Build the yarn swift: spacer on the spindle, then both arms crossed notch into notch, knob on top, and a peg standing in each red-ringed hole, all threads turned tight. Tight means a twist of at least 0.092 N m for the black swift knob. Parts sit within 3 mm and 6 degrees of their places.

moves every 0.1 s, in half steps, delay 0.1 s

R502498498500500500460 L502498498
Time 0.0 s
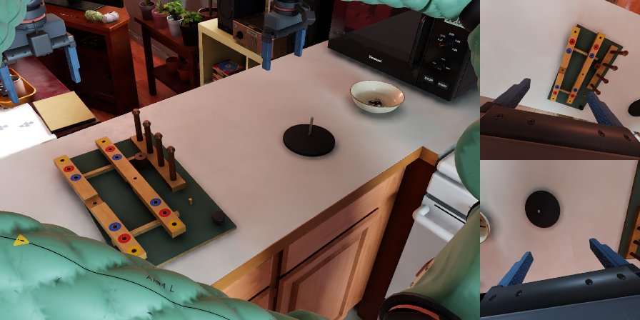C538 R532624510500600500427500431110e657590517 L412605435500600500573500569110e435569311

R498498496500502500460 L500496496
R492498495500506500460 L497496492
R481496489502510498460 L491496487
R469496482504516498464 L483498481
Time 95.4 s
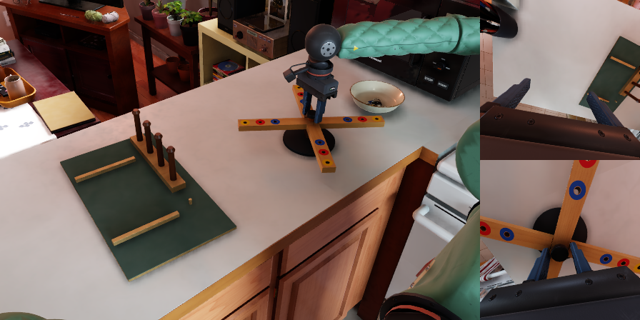C538 R556664506500600500422500562039e682609517 L373605397500600500573500569110e432580288

R502498498500386500500
R502496500500384500500e490512507
R504498500500386500500
R502498500500386500500e488508505
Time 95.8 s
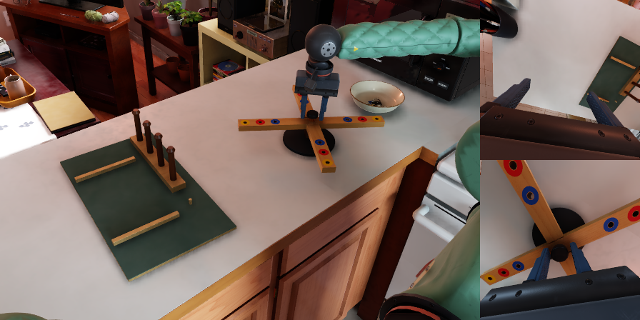C538 R556664506500600500400500495039e682611517 L373605397500600500573500569110e432579288

R502498498500382500500
R502498498500386500500e488506505
R502498498500384500500
R502498500500384500500e488508505
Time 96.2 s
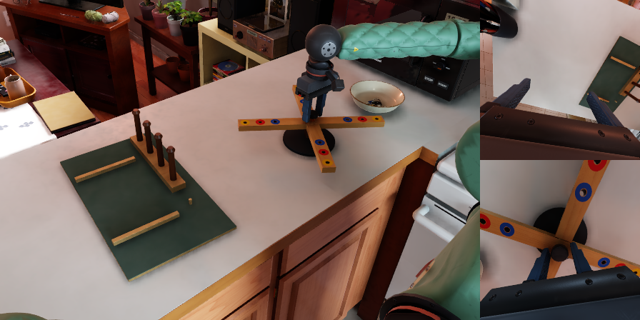C538 R556664506500600500437500422039e682613518 L373605397500600500573500569110e432579288

R502498500500392500500
R502496500500432500500
R502496500500472500500
hold
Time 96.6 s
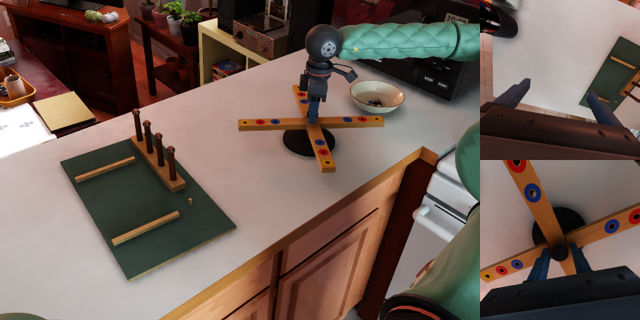C538 R556664506500600500494500400039e682614518 L373605397500600500573500569110e432580288

R502498498500500500486
hold
hold
hold
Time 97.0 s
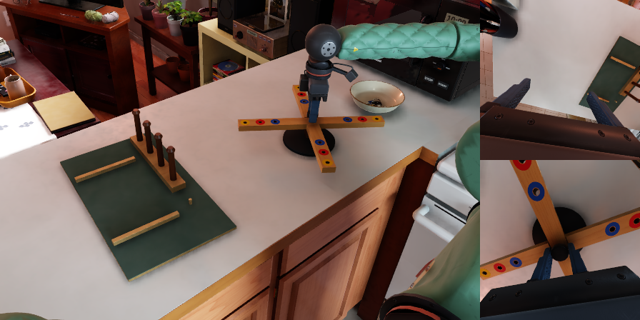C538 R556664506500600500495500400030e682614518 L373605397500600500573500569110e432580288

hold
R502498498500502500494
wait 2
R502498498500546500500e490494503
R502498498500592500500
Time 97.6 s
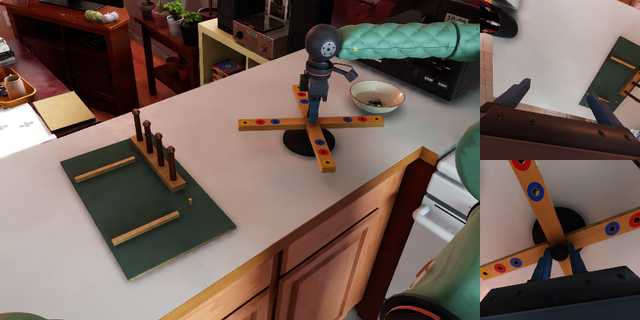C538 R556664506500600500491500400030e682614518 L373605397500600500573500569110e432580288

R502498498500612500500e488488501
R502498498500604500500
R502498498500568500500
R502498498500528500500
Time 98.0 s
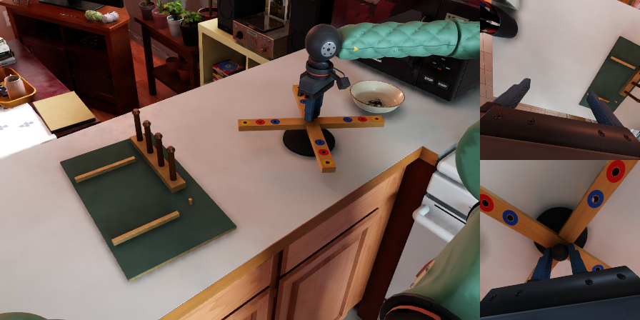C538 R556664506500600500426500433030e682612517 L373605397500600500573500569110e432580288

hold
hold
R502498498500546500500
R502498498500592500500e490494503
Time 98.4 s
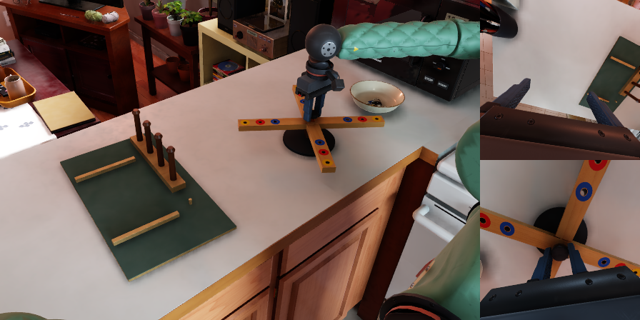C538 R556664506500600500421500439030e682612517 L373605397500600500573500569110e432580288

R502498498500614500500
R502498498500608500500e488488501
R502498498500568500500
hold
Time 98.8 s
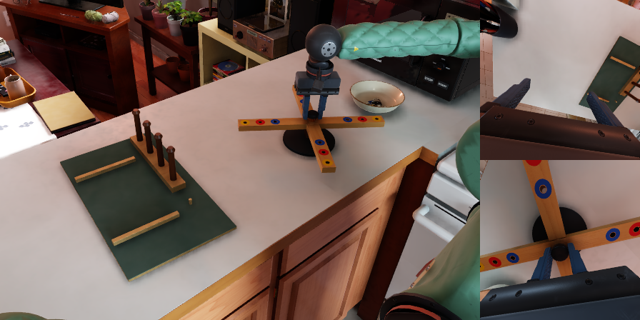C538 R556664506500600500400500510030e682610517 L373605397500600500573500569110e432580288

hold
hold
R502498498500546500500
R502498498500592500500e488494503
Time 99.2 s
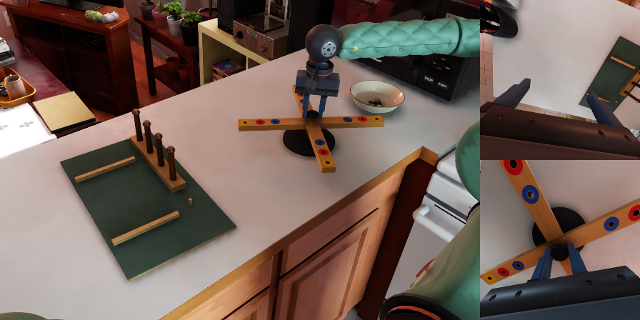C538 R556664506500600500402500518030e682610517 L373605397500600500573500569110e432580288

R502498498500612500500
R502498498500606500500e488488501
R500498498500568500500
R500498498500528500500
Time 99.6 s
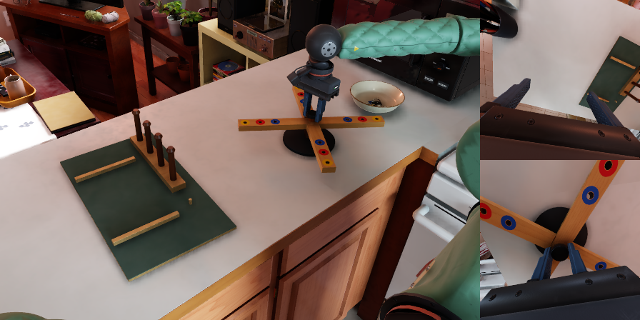C538 R556664506500600500440500580030e682608517 L373605397500600500573500569110e432580288

hold
hold
R500498498500544500500
R500498498500590500500e488492503
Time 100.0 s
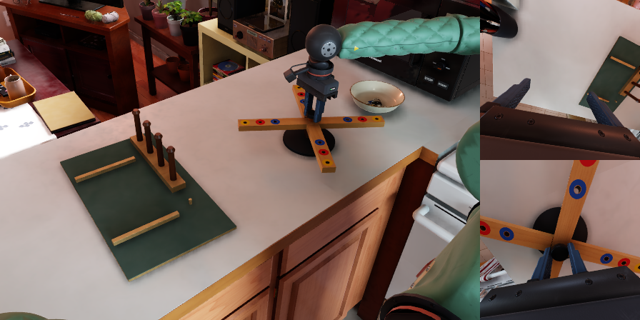C538 R556664506500600500455500589030e682608517 L373605397500600500573500569110e432580288

R500498498500612500500
R500498498500606500500e486488501
R500498498500568500500
R500498498500528500500
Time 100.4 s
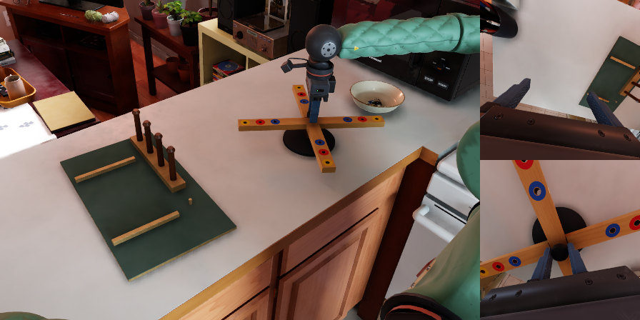C538 R556664506500600500518500598030e682606516 L373605397500600500573500569110e432580288

hold
hold
R500498498500534500500
R500498498500562500500
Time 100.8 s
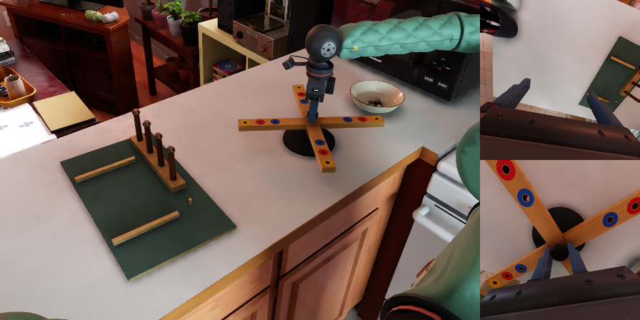C538 R556664506500600500525500597030e682606516 L373605397500600500573500569110e432580288

R502498498500552500500
R504498498500522502500
hold
hold
